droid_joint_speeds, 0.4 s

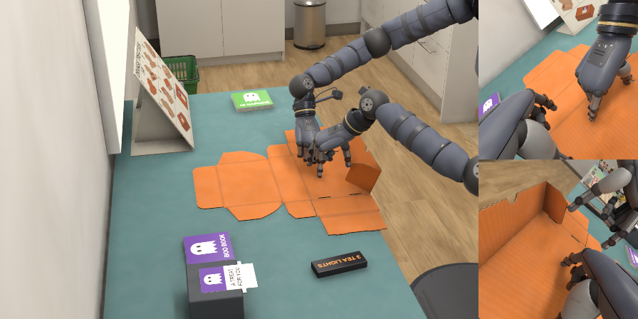R joints 56 23 -69 64 94 -64 -68, 566 -67 13, 1 0 -100, -7 100 0, 72, tips 15 -12 122, 15 105 124, 6 44 74, -10 40 66, -22 39 60. L joints 40 25 -52 102 27 -74 45, 550 50 83, -3 -14 -99, -98 21 0, 60, tips 16 4 125, 15 -97 125, 6 -43 74, -10 -40 66, -22 -39 60. Torso joints 744. Base. Camera 875 1506 952, -5 -87 -50, -100 8 -4

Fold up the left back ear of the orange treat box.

[0.00, 0.00, 0.00, 0.00, 0.00, 0.00, 0.00, 0.41, 0.000, 0.000, 0.000, 0.000, 0.000, 0.000, 0.000, 0.000, 0.000, 0.000, 0.000, 0.000, 0.000, 0.000, 0.000, 0.06, 0.19, 0.12, -0.24, 0.30, 0.24, -0.36, 0.66, -0.003, -0.035, -0.037, 0.003, 0.044, -0.044, 0.000, 0.000, 0.000, 0.000, 0.000, 0.000, 0.000, 0.000, 0.000, 0.000, 0.000, 0.000, 0.000]
